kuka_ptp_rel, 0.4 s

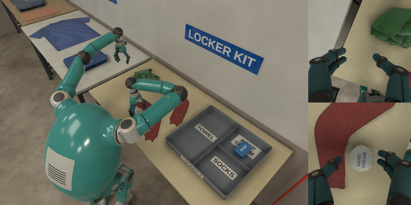R joints 125 60 -77 130 -76 93 111, 360 -112 852, -3 -15 -99, -98 22 -1, 85, tips 0 -52 145, 12 51 147, -12 50 146. L joints 134 47 -85 42 -77 102 -64, 676 210 967, 0 0 -100, 3 -100 0, 63, tips 0 40 146, 12 -40 146, -12 -40 146. Torso joints 333. Base. Camera -372 -645 1856, 61 34 -72, 46 -89 -3

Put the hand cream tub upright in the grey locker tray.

R: PTP_REL {A1 -0.91, A2 0.10, A3 -0.49, A4 0.45, A5 -1.20, A6 -0.46, A7 0.11}
R: GRIP(76.8)
R: SET_thumb({thumb_x 0.0, thumb_y 9.3, thumb_z 0.0})
R: SET_index({index_x 0.0, index_y -6.4, index_z 0.0})
R: SET_middle({middle_x 0.0, middle_y -6.4, middle_z 0.0})
L: GRIP(62.9)
